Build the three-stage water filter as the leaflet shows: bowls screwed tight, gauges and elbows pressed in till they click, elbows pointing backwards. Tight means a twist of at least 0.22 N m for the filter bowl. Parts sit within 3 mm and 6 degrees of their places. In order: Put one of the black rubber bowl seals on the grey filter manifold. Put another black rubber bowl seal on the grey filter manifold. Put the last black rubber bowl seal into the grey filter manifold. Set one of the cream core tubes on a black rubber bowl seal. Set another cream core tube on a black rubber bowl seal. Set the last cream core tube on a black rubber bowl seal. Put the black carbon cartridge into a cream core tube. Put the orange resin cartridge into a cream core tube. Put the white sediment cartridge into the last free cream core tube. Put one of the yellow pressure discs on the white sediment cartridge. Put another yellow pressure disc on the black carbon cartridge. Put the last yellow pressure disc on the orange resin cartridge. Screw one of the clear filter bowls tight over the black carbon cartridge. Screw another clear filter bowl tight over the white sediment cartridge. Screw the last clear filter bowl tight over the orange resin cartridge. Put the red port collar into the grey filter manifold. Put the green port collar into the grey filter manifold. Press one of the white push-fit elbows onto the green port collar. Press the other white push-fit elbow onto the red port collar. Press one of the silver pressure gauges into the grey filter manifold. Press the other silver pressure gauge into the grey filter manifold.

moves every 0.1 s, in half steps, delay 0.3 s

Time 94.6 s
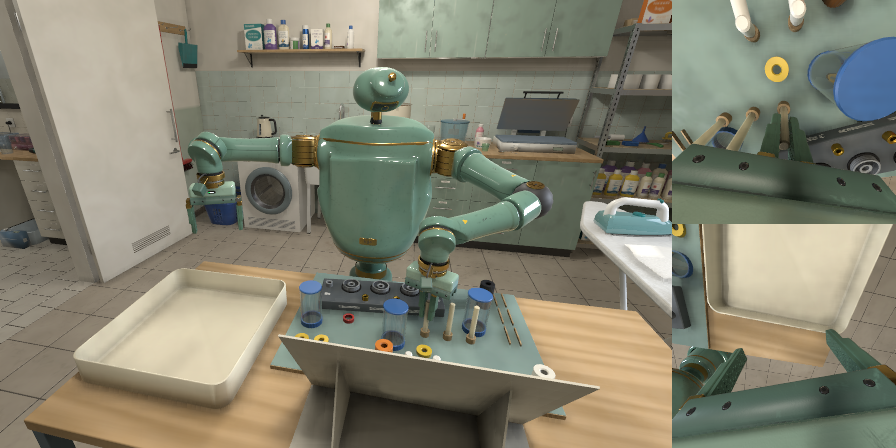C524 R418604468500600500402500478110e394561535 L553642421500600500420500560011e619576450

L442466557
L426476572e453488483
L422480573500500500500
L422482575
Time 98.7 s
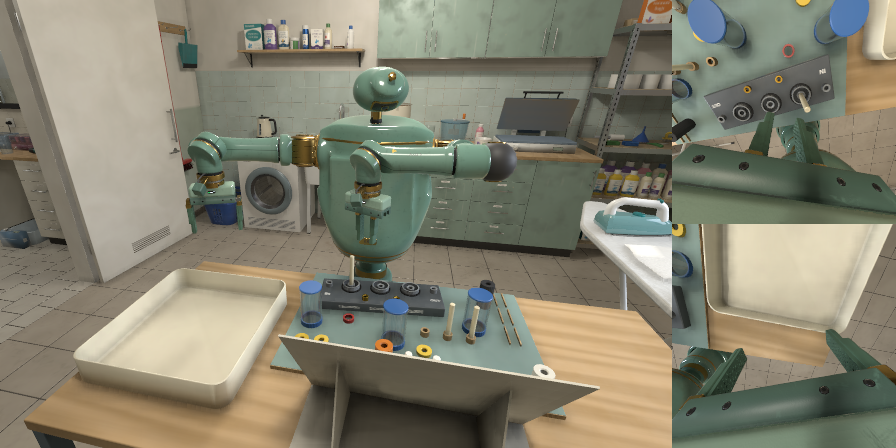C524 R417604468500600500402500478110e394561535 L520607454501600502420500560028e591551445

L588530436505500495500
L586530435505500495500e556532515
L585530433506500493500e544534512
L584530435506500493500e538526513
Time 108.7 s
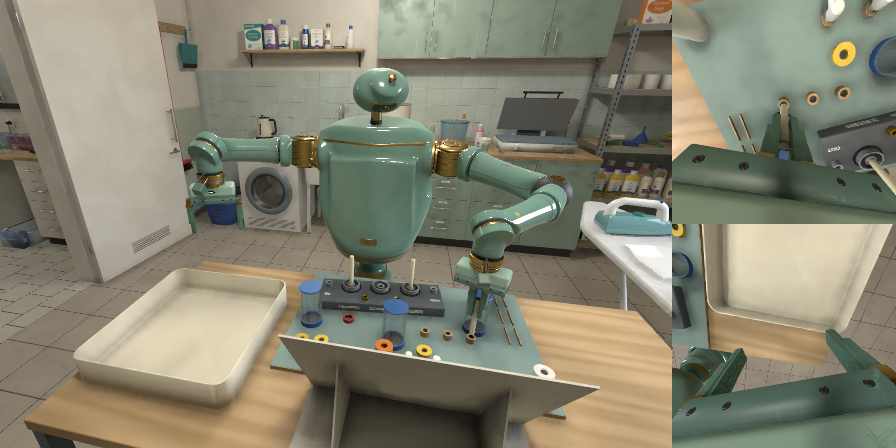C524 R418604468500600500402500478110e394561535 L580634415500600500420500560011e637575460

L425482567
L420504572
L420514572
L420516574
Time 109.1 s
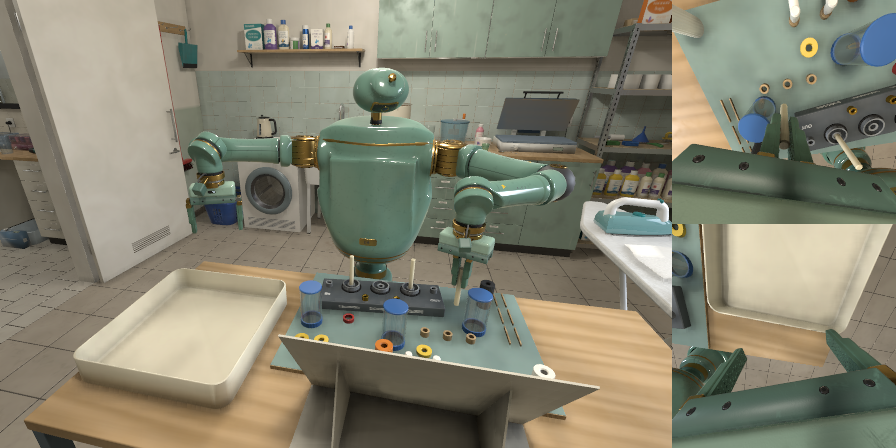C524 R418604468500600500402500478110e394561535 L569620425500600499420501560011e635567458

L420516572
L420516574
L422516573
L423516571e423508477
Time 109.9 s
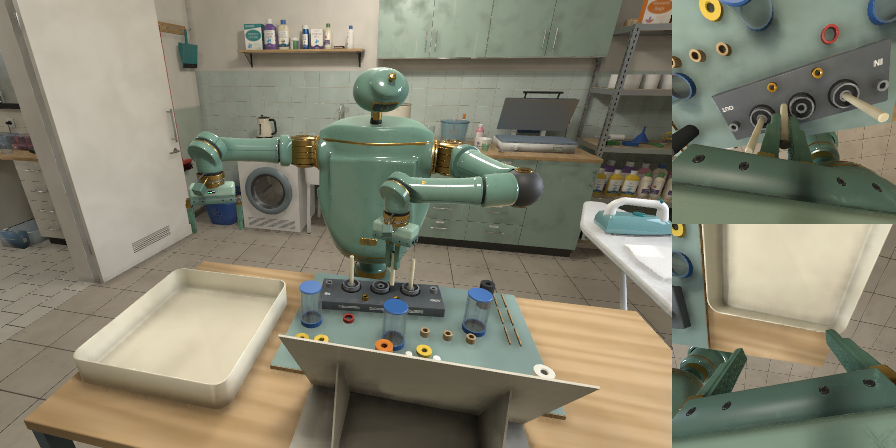C524 R417604468500600500402500478110e394561535 L535627456501600500420501560011e608566446

hold
hold
L500510500
L500522500
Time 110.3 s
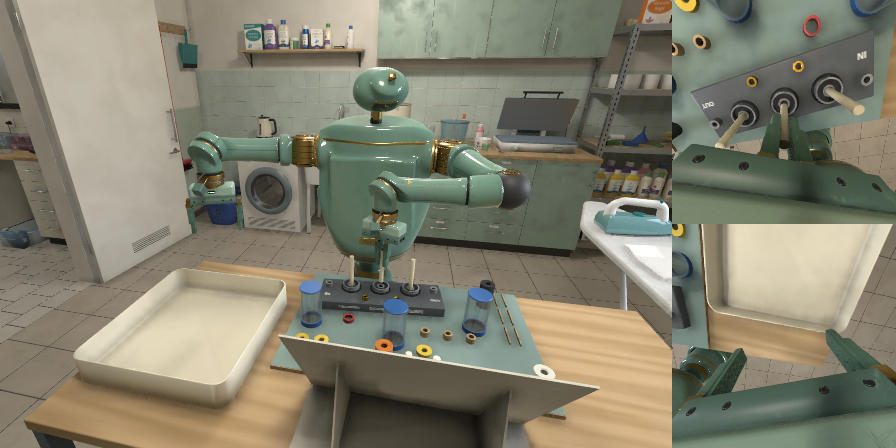C524 R417604468500600500402500478110e394561535 L530628460500600500420500559011e600567445

L500522500
L500518502
L500518502
L500520500
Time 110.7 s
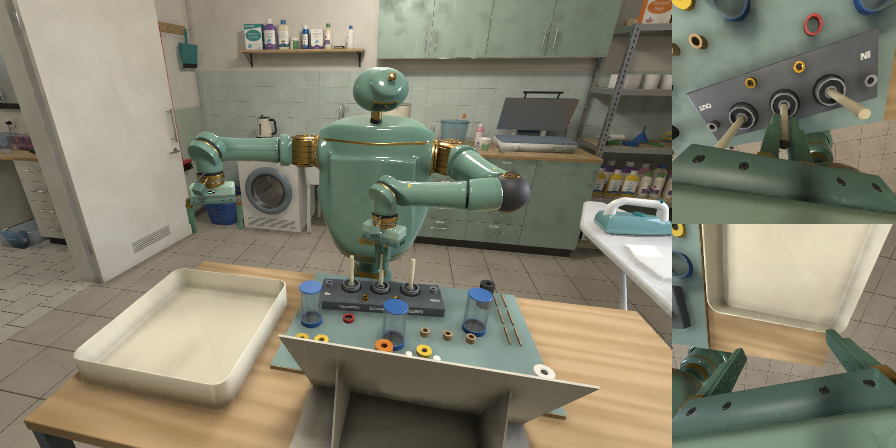C524 R417604468500600500402500478110e394561535 L530630460500600500420500560011e600569445

L500512500
hold
hold
L502506500500500500540
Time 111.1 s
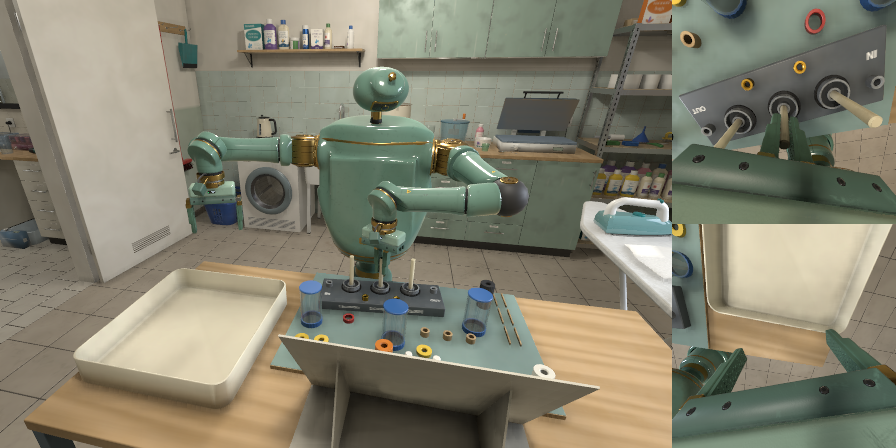C524 R418604468500600500402500478110e394561535 L530634460500600500420500559011e600572445

L502506500500500500540
L500506500500500500536
hold
L500492502
L502470502
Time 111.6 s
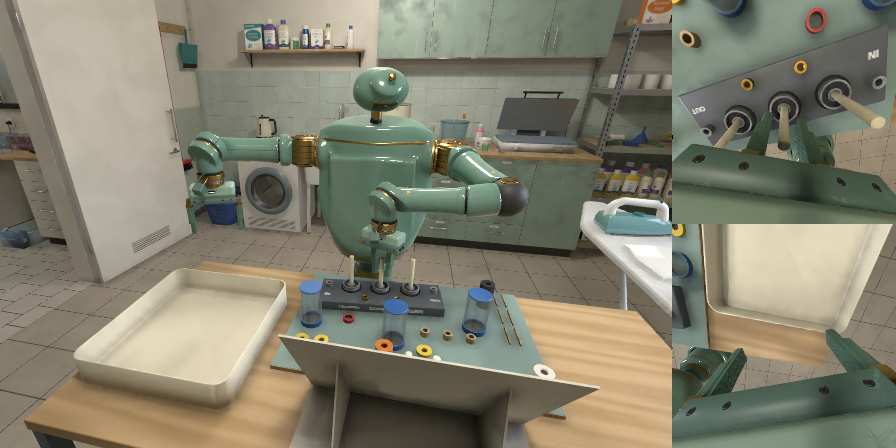C524 R417604468500600500402500478110e394561535 L530635460500600500420500559048e600572445

L502446500
L506420499
L515406499e518434504
L544422496e546450513
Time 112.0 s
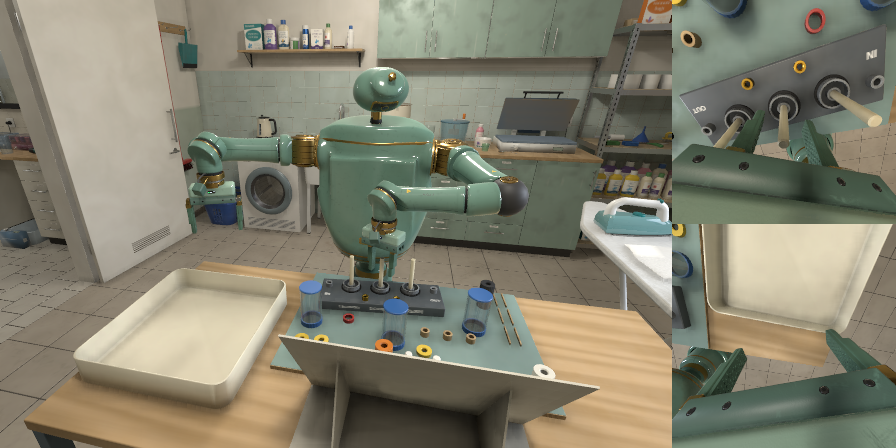C524 R417604468500600500402500478110e394561535 L530632460500600500420500559053e600570445

L576452492e577470522
L595488489e596498530
L601516488e602524537
L605530489
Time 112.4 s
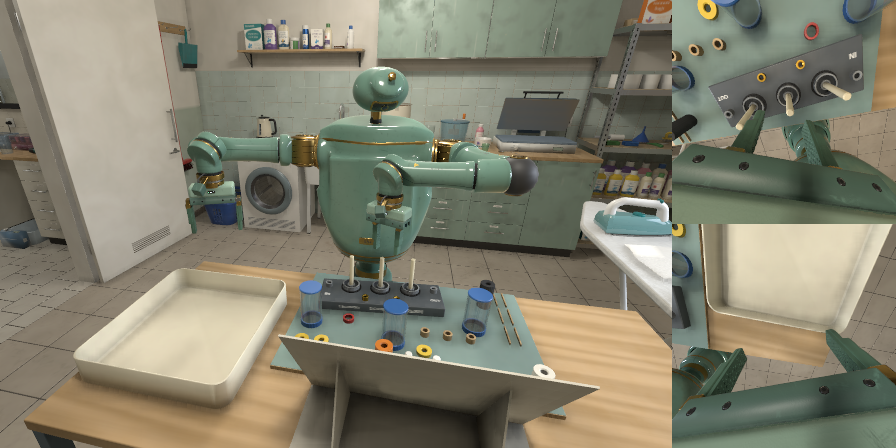C524 R417604468500600500402501478110e394561535 L534615460500600500420500559053e606558446

L605532487
L604530486
L605532487
L603532488
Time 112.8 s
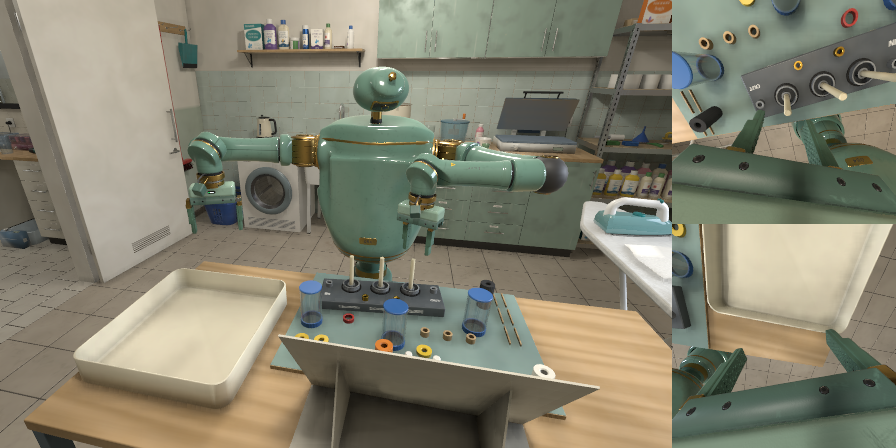C524 R418604468501600500402501478110e394561535 L555616457499600500420499559053e628561454

L603532488
L603532488
L601530488
L584524490
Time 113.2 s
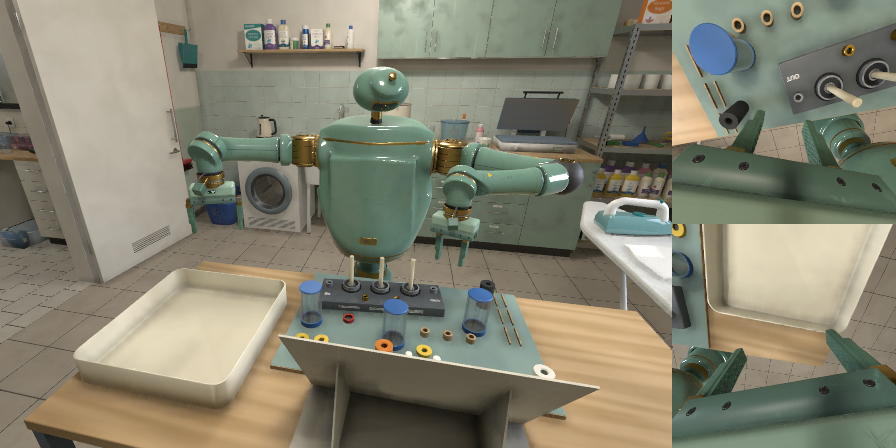C524 R418604468500600500402500478110e394561535 L577623454499600500420499559053e648566471

L563518494
L534510495
L511502498
hold
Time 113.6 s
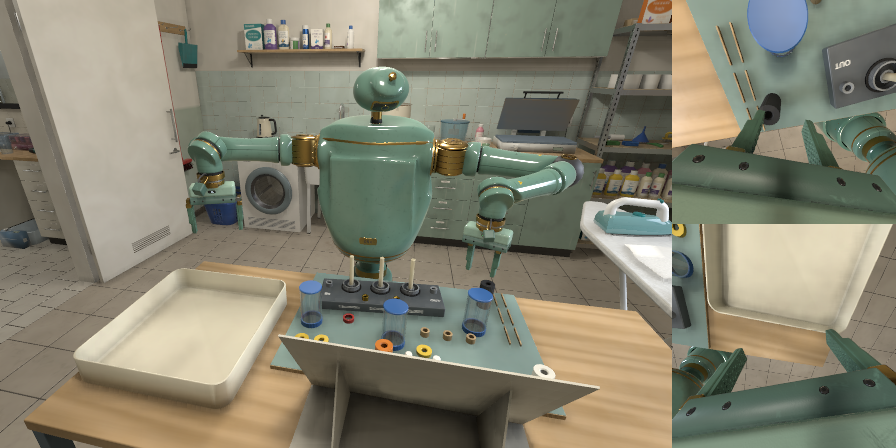C524 R418604468500600500402500478110e394561535 L598629452499600500420499560053e660567489

hold
L500520502
L502540500
L500552500
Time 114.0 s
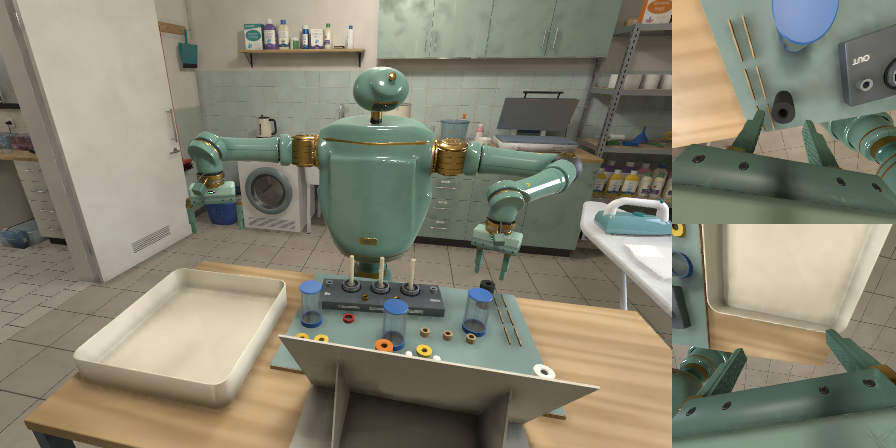C524 R417604468500600500402500478110e394561535 L602631451500600500420500559053e662567492

L500556500
L500546500
L500530502
L500514502
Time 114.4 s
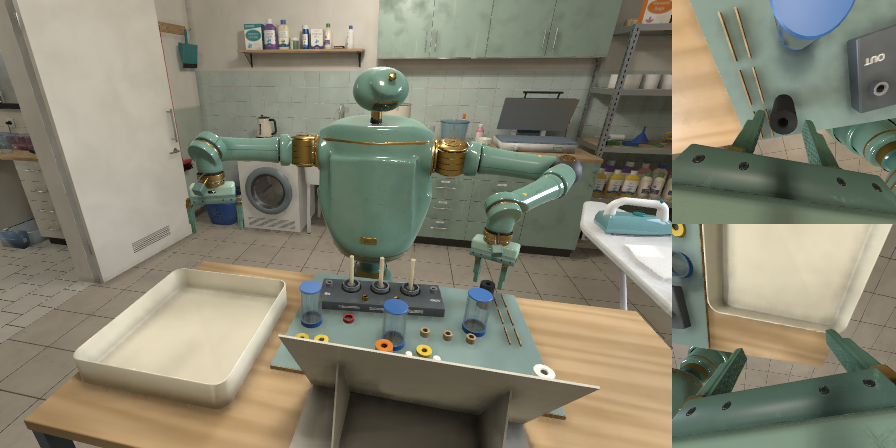C524 R418604468500600500402500478110e394561535 L602640451500600500420500560053e661569491

hold
hold
hold
hold
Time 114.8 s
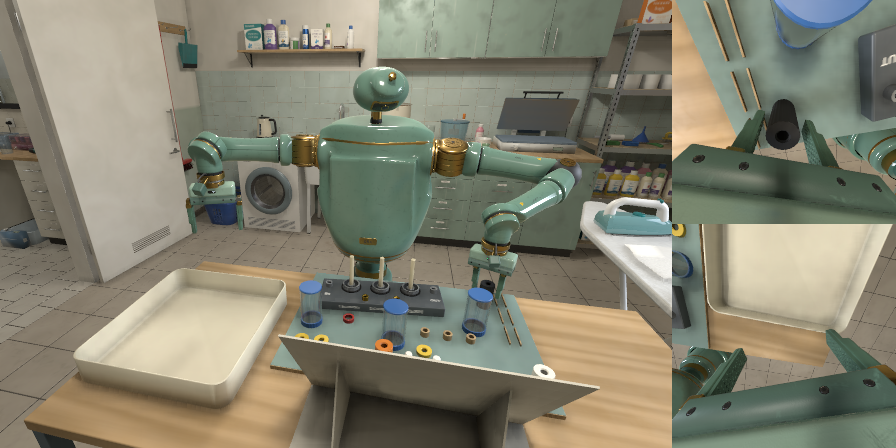C524 R418604468500600500402500478110e394561535 L603646451500600500420500560053e660570490

L500500500500500500480
hold
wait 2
L500486502
L500462502500500500495
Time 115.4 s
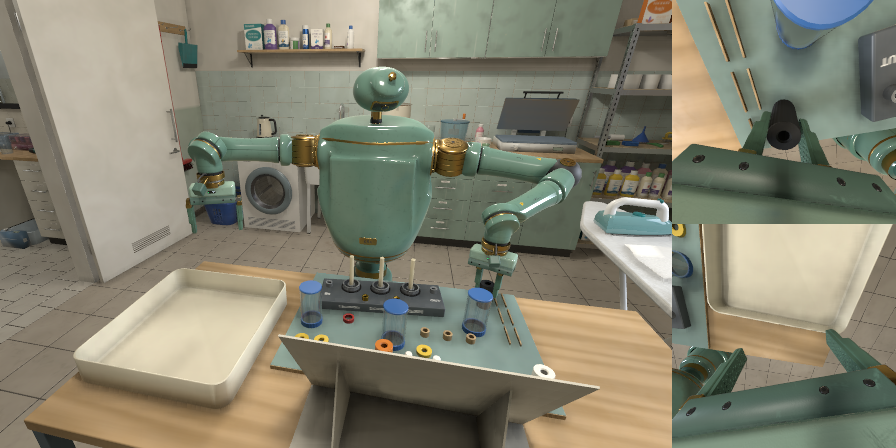C524 R418604468500600500402500478110e394561535 L603645451500600500420500560037e660570490

L496436501
L487414501
L473406502
L454412504
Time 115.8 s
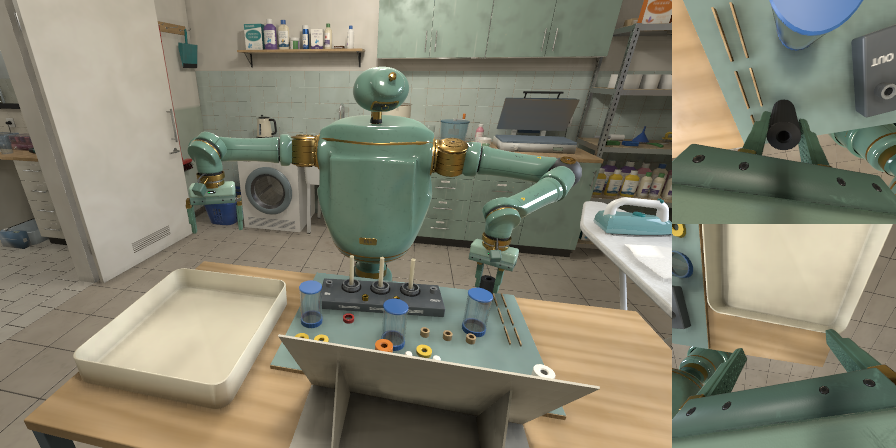C524 R418604468500600500402500478110e394561535 L602640451500600500420500559037e661570491

L436424504
L417438506e453480420
L406454506
L402466507
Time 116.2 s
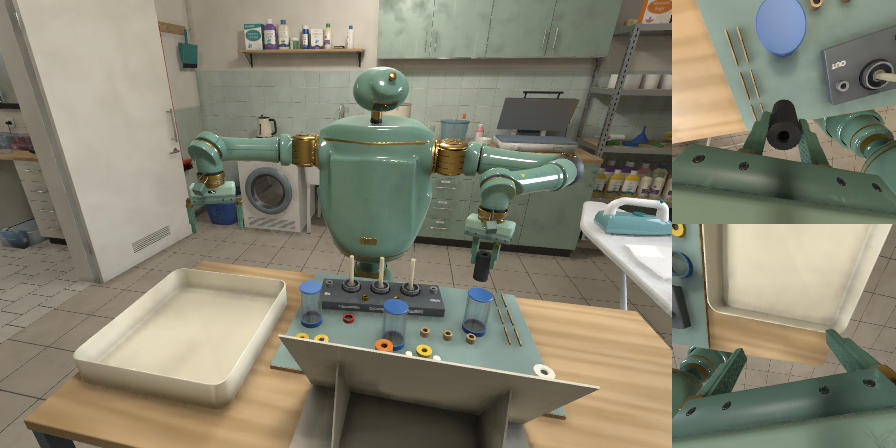C524 R418604468500600500402500478110e394561535 L595621452500600499419500559037e660567488

L400474506
L400476508
L398474508
L396474507
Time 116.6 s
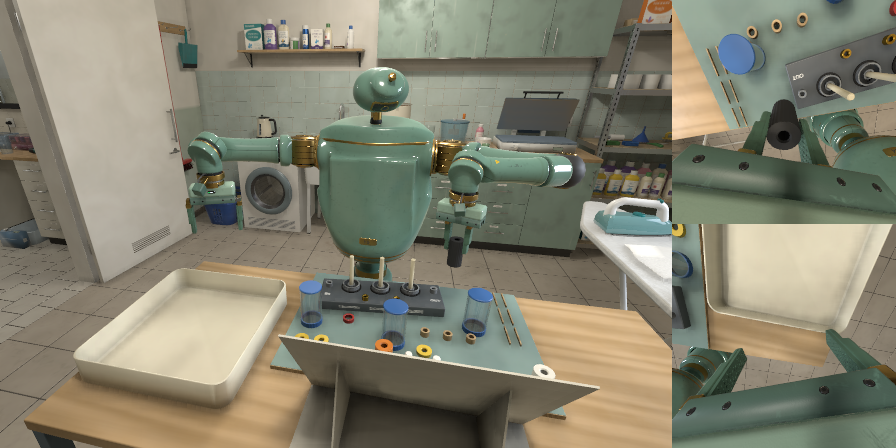C524 R417604468500600500402500478110e394561535 L575612453501600500420501559037e647562469

L396474507
L400476508
L398478508
L398484506e399486475
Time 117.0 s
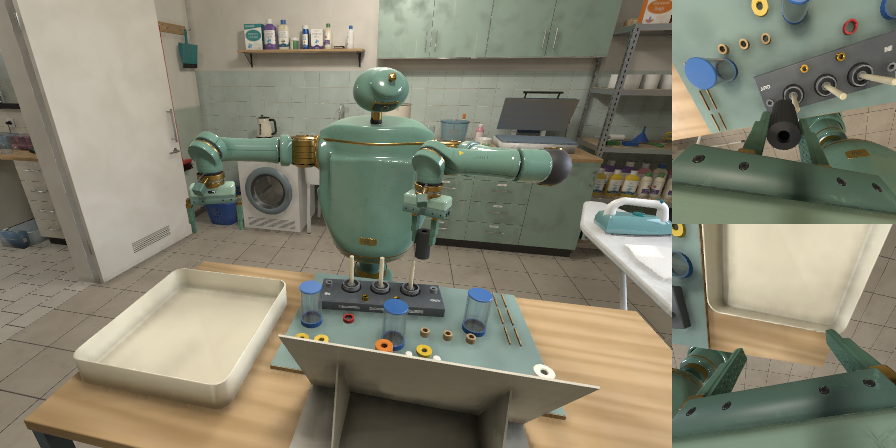C524 R418604468500600500402500478110e394561535 L552606454501600500420501559037e627555454

L417502506e416508481
L450528505e454526487
L479534501
L494518501
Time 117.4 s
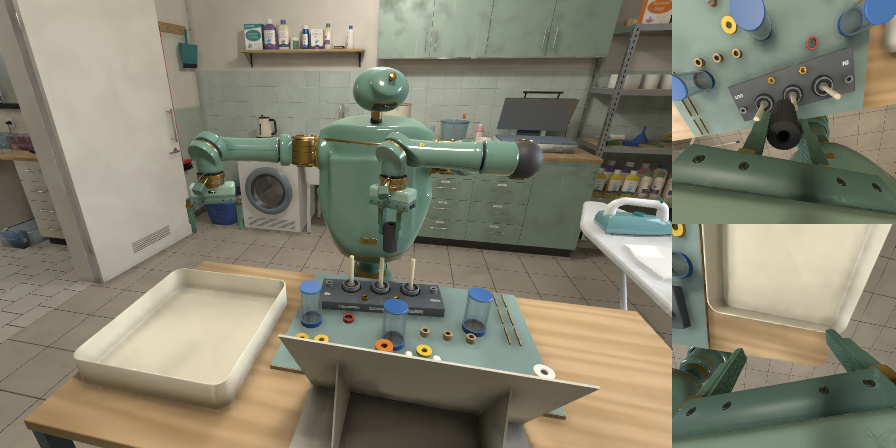C524 R417604468500600500402500478110e394561535 L531603455501600500420501559037e605550447

hold
hold
hold
L513504515
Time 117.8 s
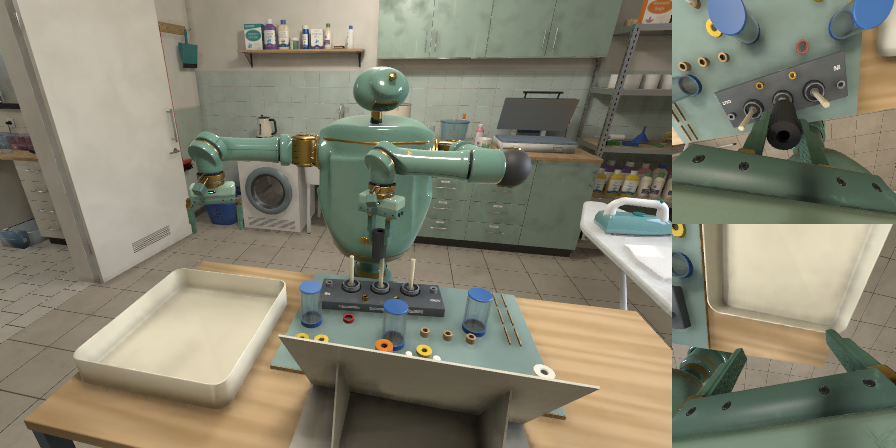C524 R418604468500600500402500478110e394561535 L526608456500600500419500559037e598554445

L522510530
L519516527
L509520514
L503520505
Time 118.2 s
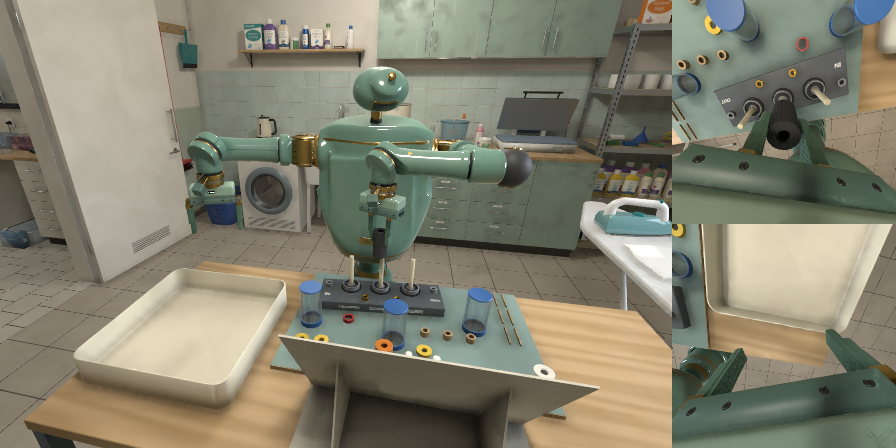C524 R417604468500600500402500478110e394561535 L528608458500600500420500559037e599554445

L500516500
L500510500
hold
hold
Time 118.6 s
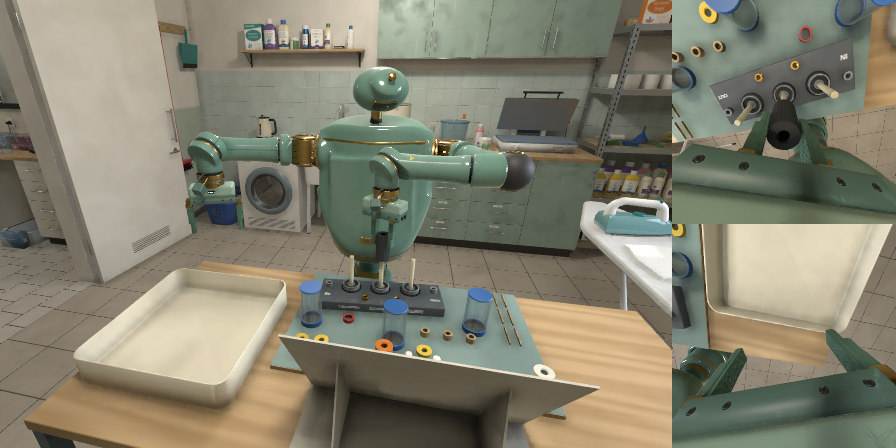C524 R417604468500600500402500478110e394561535 L530613460500600500420500559037e600556445

hold
L500518502
L500540500
L500556500
L500564500e500556498
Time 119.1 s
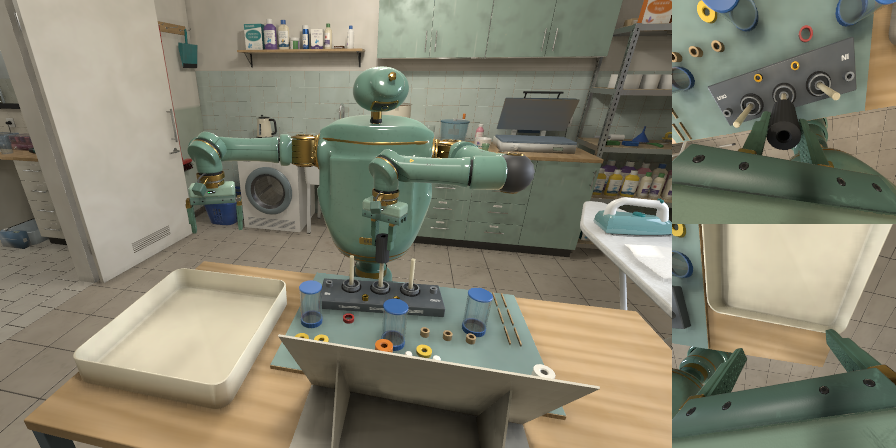C524 R417604468500600500402500478110e394561535 L529614460500600500420500559037e600557445

L500564502
L502558500
L502540500
L502524502
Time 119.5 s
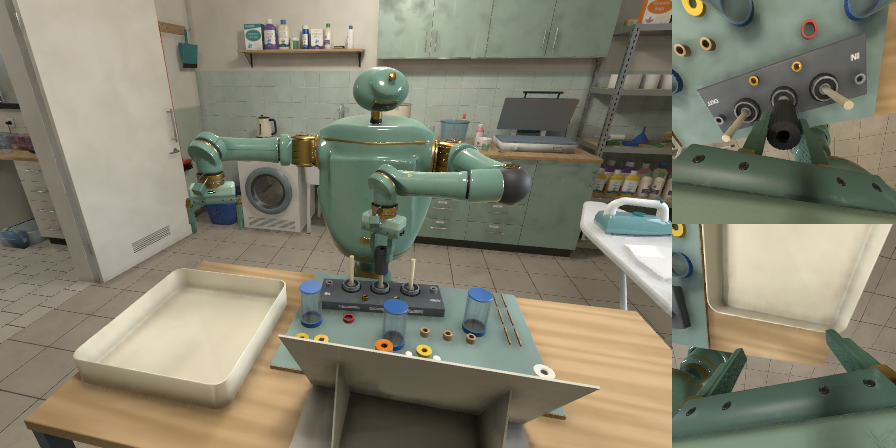C524 R417604468500600500402500478110e394561535 L529625460500600500420500559037e600566445

L500510502
hold
hold
L500504500500500500515
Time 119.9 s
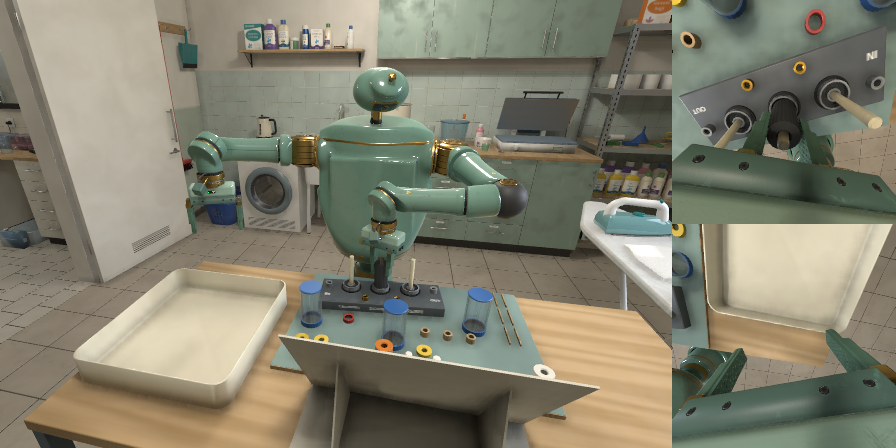C524 R418604468500600500402500478110e394561535 L530635460500600500420500559037e600573445

hold
hold
hold
L502494502
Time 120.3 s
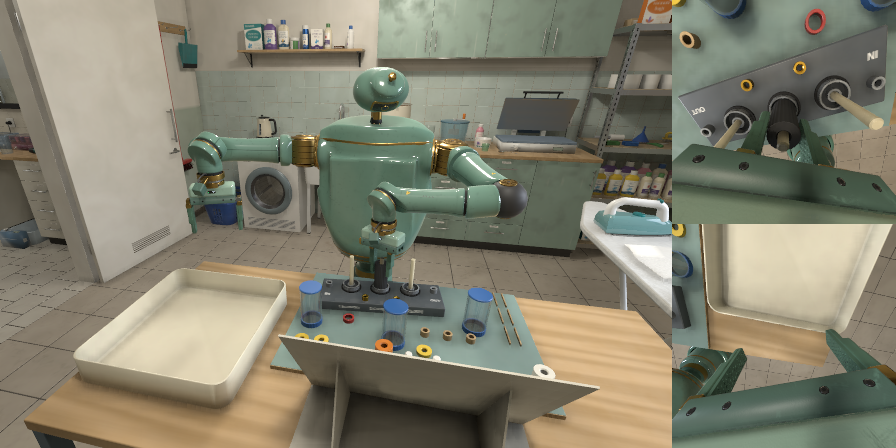C524 R418604468500600500402500478110e394561535 L530635460500600500420501559052e600573445

L502472502
L500446500
L498422498500504500500
L500408490500510500500e504438501
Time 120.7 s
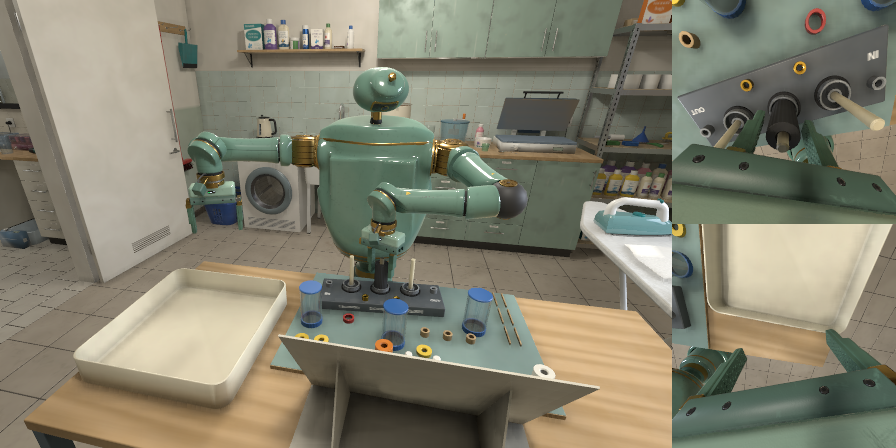C524 R418604468500600500402500478110e394561535 L530634460500600500420500559052e600573445

L498420463503530497500e500458502
L495444433505554495500e492488500
L491480412506570493500e486520497
L490508399504576493500e474542496
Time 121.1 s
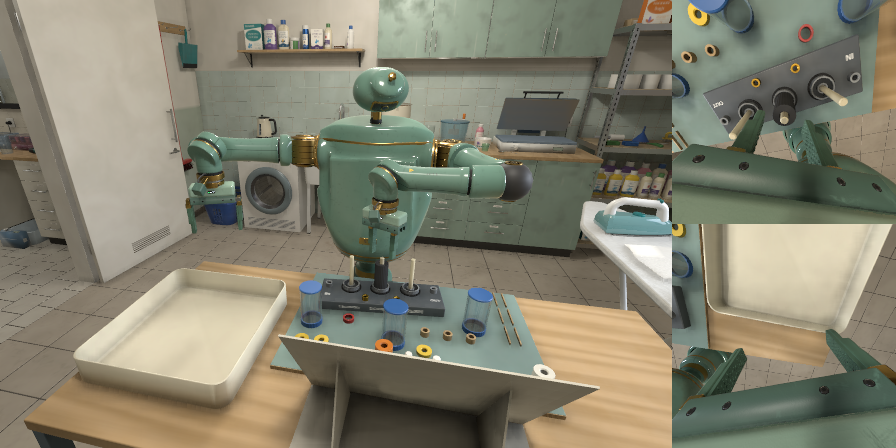C524 R417604468500600500402500478110e394561535 L529617458500600500423500564052e600562445

L490522397502578492500
L492526400500578492500
L492528398497578493500
L491528395497580493500
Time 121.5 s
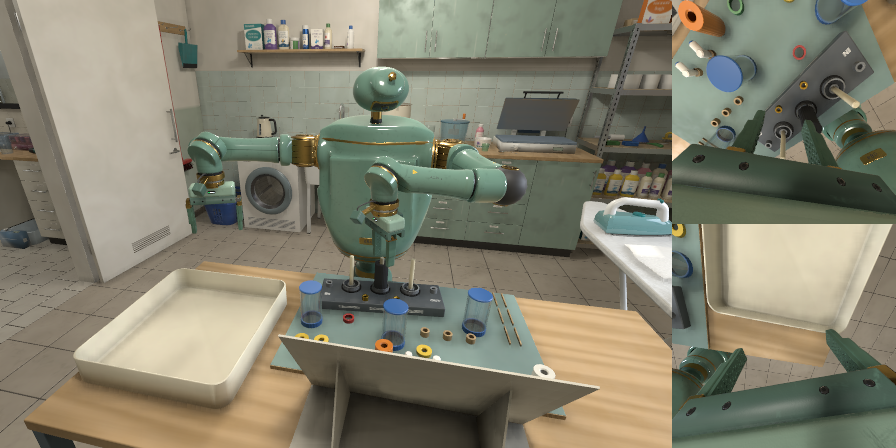C524 R417604468500600500402500478110e394561535 L527614439505600503466499594052e597564444

L491526395495580493500
L489526395494578492500
L489528395492578492500
L491530402491576494500
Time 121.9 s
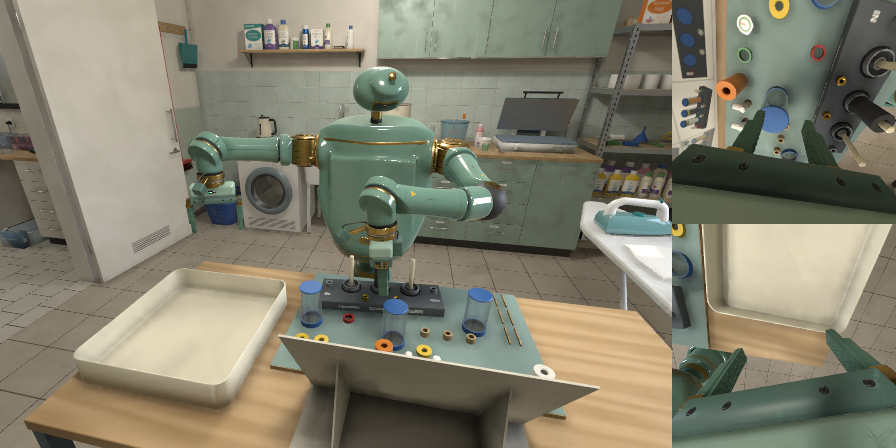C524 R418604468500600500402500478110e394561535 L525620417510599499524499597052e588574444

L495534429493556496500
L497536458494532499500
L498524481494514499500
hold
